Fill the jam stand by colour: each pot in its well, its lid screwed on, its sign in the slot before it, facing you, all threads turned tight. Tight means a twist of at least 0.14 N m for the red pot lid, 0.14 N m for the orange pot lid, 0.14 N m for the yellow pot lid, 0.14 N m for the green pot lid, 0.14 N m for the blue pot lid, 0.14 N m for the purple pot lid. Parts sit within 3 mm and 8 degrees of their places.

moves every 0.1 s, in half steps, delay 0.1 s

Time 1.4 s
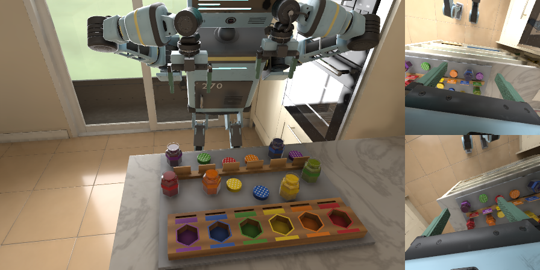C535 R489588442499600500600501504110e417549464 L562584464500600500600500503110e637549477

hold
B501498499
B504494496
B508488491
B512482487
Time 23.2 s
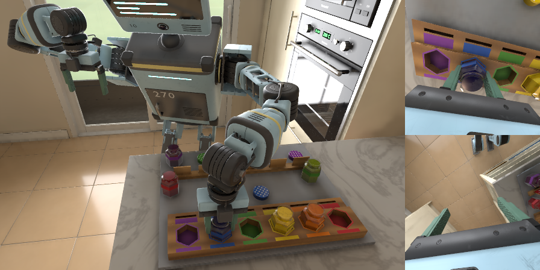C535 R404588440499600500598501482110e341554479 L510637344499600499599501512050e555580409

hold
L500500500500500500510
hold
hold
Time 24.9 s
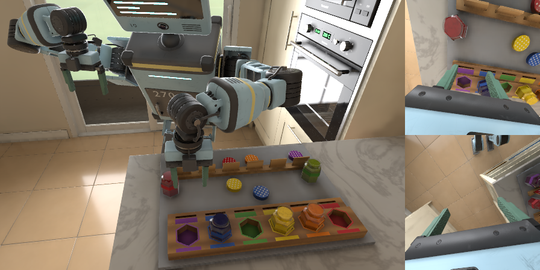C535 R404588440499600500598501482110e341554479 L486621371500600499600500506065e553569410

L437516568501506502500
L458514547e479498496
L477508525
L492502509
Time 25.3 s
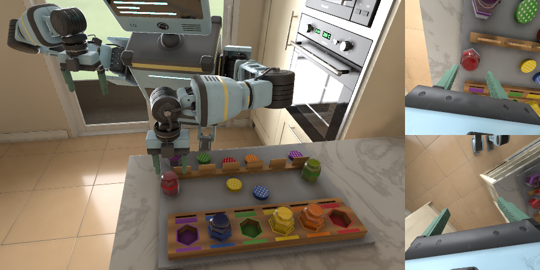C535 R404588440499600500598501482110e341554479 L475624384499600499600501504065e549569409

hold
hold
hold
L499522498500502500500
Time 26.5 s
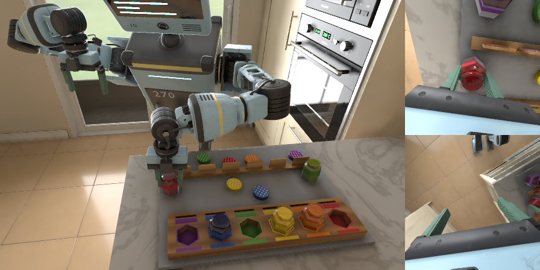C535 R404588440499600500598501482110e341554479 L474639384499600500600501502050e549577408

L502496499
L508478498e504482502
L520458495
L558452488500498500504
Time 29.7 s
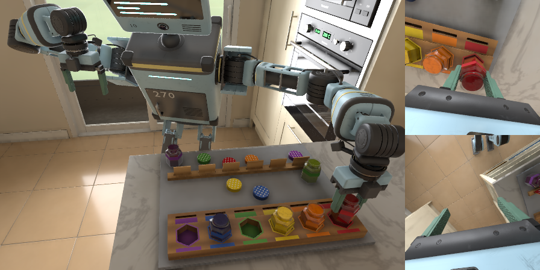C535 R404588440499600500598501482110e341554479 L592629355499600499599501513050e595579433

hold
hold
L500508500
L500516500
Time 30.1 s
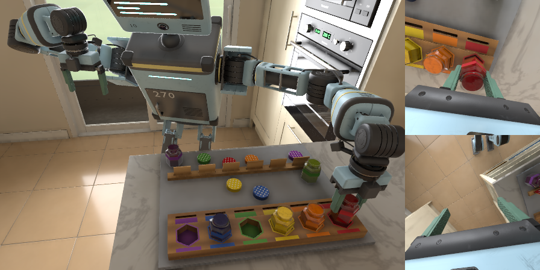C535 R404588440499600500598501482110e341554479 L591629354499600499599501513050e595579433

L501520502
L500520500
L500522500
L500524500
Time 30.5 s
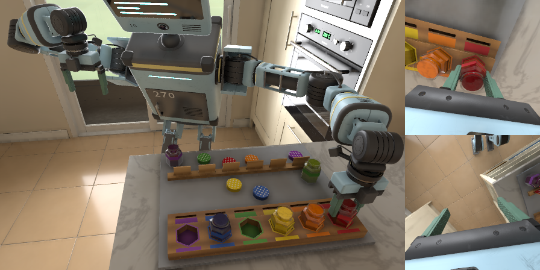C535 R404588440499600500598501482110e341554479 L591634354499600499599501513050e595581433

L500516500
hold
L498500501
hold
L500502500500500500510
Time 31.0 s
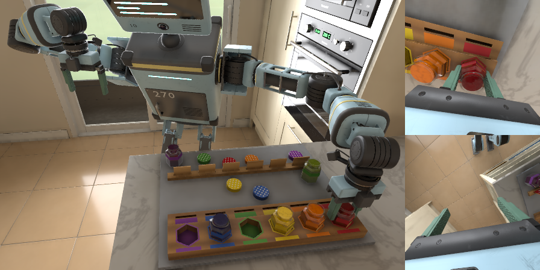C535 R404588440499600500598501482110e341554479 L591636354500600499599501513050e595582433

hold
hold
L500500500
L500496500
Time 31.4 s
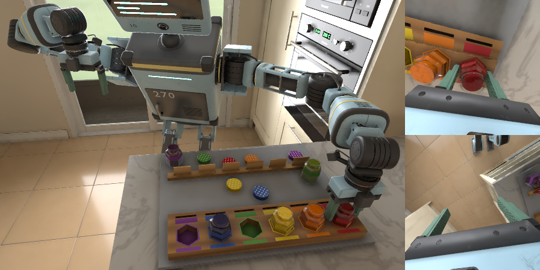C535 R404588440499600500598501482110e341554479 L591637354500600499599501513060e595582433

L500480500
L499458503
L499434510500498500500
L498424524500492500503
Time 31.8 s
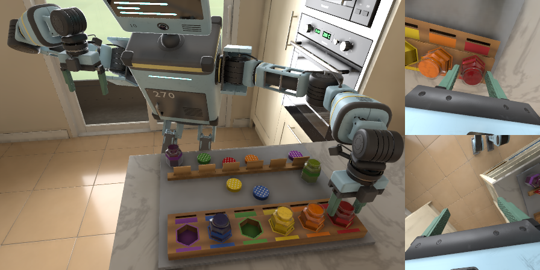C535 R404588440499600500598501482110e341554479 L591628355500600499599501513060e596579434

L495450556500482500500e537484548
L492486587500474500500e557500576
L490506607501468502500
L489508614501466502503
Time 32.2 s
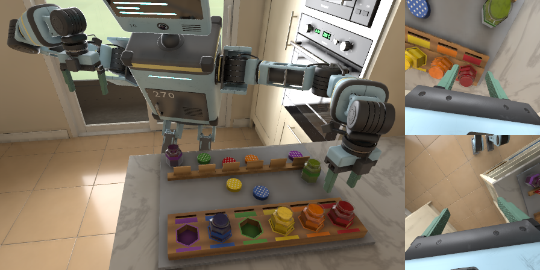C535 R404588440499600500598501482110e341554479 L590622372500600498595501531063e606579448

L489508614501466502500
L489508610501466502500
L490508588503472501500
L493508561503482501500
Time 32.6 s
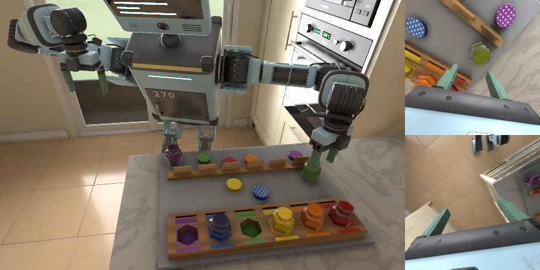C535 R404588441499600500598501482110e341554479 L588623395500600498585501552066e614586467

L495506532503490501500
L500504512
hold
L500500500
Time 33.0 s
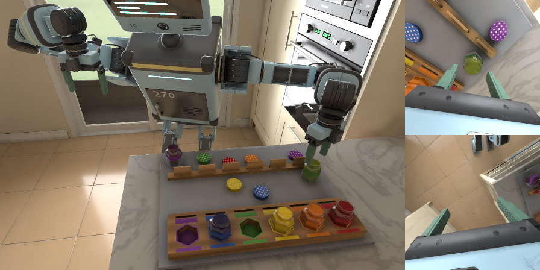C535 R404588440499600500598501482110e341554479 L588624399500600499583501556066e615587470

hold
L500516500
L500538500
L500554500500502500500
L500562500
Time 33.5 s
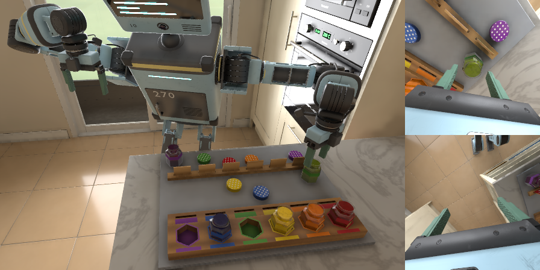C535 R404588440499600500598501482110e341554479 L588630399500600499583501556066e615587471

L500548500
L500526500498500501477
L500512500
hold
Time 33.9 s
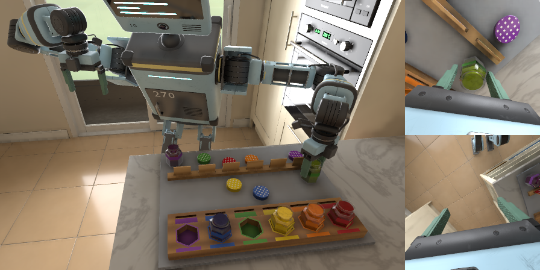C535 R404588440499600500598501482110e341554479 L588638399499600499583501555055e616588472

hold
hold
L496484498
L491462492500502500504
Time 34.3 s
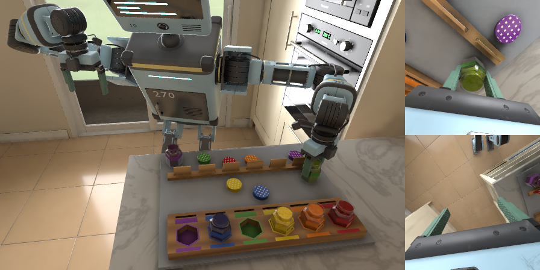C535 R404588440499600500598501482110e341554479 L588638399499600499583501555050e616588472

L469448469500508500500
L440444442500514500500
Re500500500 L418446425502518499500e464462401
L412450419499520498500e454454399
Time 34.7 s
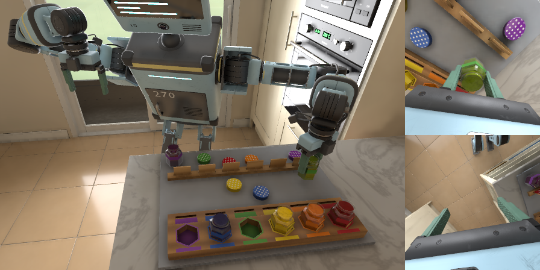C535 R404588440499600500598501482110e341554479 L576626388499600500588501547050e611583457

L412450419497520499500
L412452419500520500500
L411456417500522500500
L411462417500522500500
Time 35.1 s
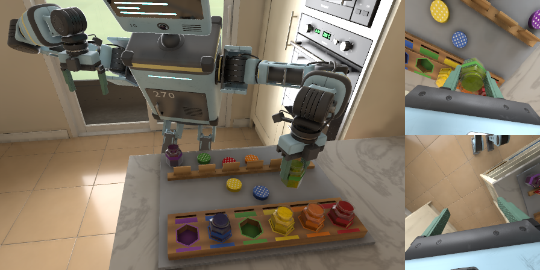C535 R404588440499600500598501482110e341554479 L556616370500600500595501533050e597574436

L409476416498520501500
L408494414498520501500e405482425
L420528424497520499500e411494436
L434564436499516498500
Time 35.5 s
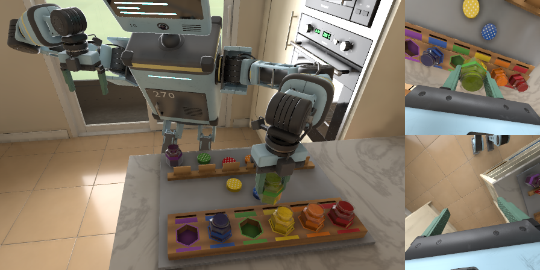C535 R404588440499600500598501482110e341554479 L536615353499600500598501517050e576570419

L458574459500510500500
L481562479
L496536493498502501500
hold
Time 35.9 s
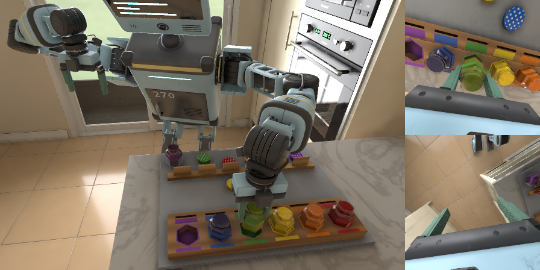C535 R404588440499600500598501482110e341554479 L530629347499600500599501513050e569576414

hold
hold
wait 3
L503500501
hold
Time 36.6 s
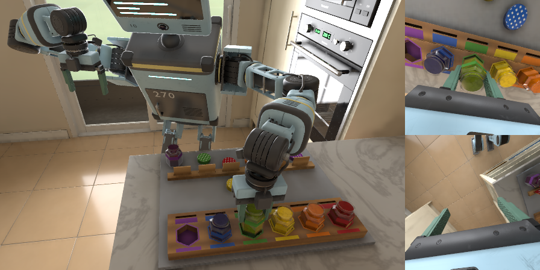C535 R404588440499600500598501482110e341554479 L530629347499600499599501512050e570576415

hold
hold
L498506501
L498514501
L500520500
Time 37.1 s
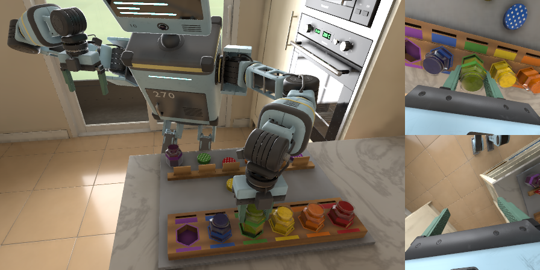C535 R404588440499600500598501482110e341554479 L530630347499600500599501512050e570577415

L500520500
L500524500
L500526500
L500516500
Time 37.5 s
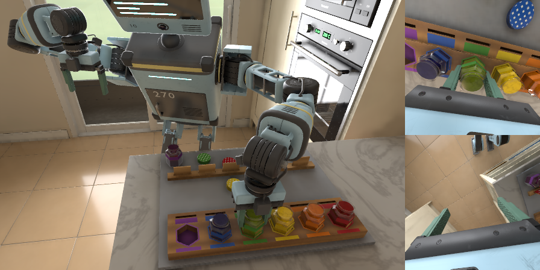C535 R404588440499600500598501482110e341554479 L530635347499600500599501512050e570580414

L500504500
L500500500499500498500
hold
hold
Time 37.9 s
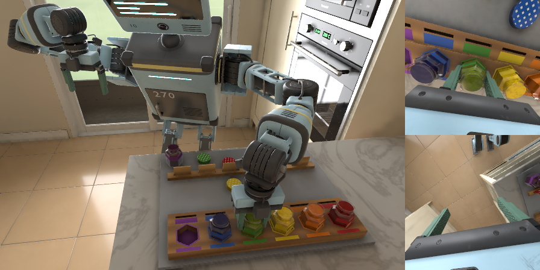C535 R404588440499600500598501482110e341554479 L530637347499600499599501513050e570580414

L500502500500500500510
hold
hold
hold
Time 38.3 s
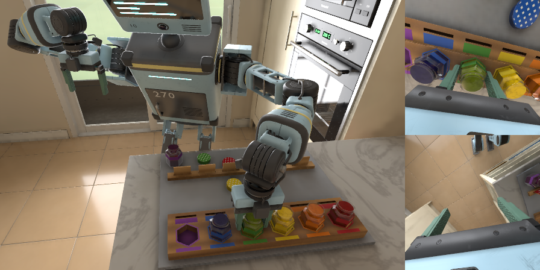C535 R404588440499600500598501482110e341554479 L530637347499600499599501513060e570580414

L500496500
L500476500
L500448500e500470504
L496414505
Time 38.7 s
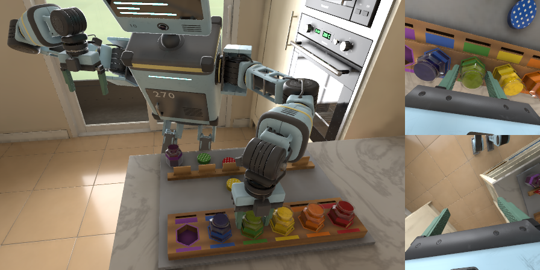C535 R404588440499600500598501482110e341554479 L531631347499600499599501512060e570577415

L487398517500496500500
L460424548500490500500
L435468580500484500503
L422498597500482500500e519486512
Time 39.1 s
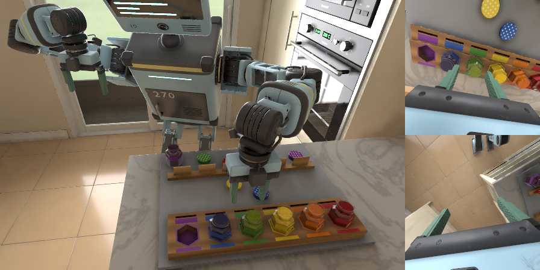C535 R404588440499600500598501482110e341554479 L522616357500600499598501519063e572570417

L418510599501480502500e513486511
L417516600503480501500
L415518601503480501500
L416516603501480502500
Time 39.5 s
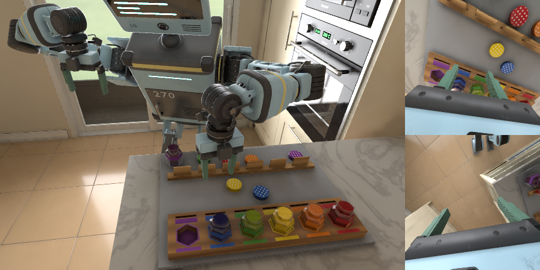C535 R404588440499600500598501482110e341554479 L505618379500600499594500533063e573568418

L416514603501480502503e470490487
L416516603501480502500e459484484
L415516601501482502500e448484481
L417514598503482501500e435484479
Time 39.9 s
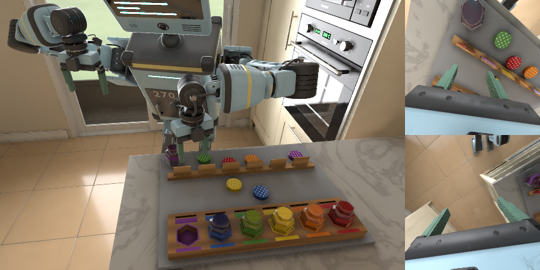C535 R404588440499600500598501482110e341554479 L487622401500600499588501547066e564565415

L423514592503482501500e432484481
L442512572501486502500
L462510547501490502500
L482506522
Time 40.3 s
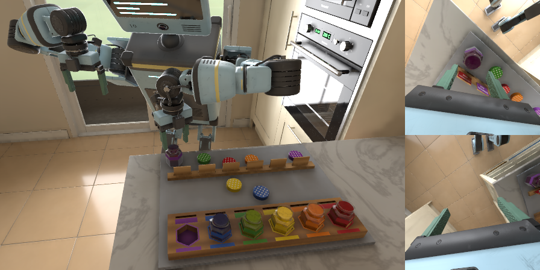C535 R404588440499600500598501482110e341554479 L475624417500600500583500556066e552562412

L495504507
hold
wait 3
L499500498
hold
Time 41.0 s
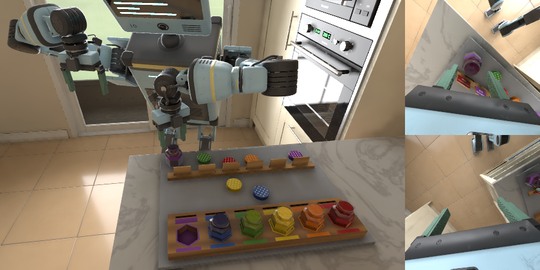C535 R404588440499600500598501482110e341554479 L474625418499600500583501556066e552563411

L499500498
hold
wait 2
L500522500500498500500
L500546500
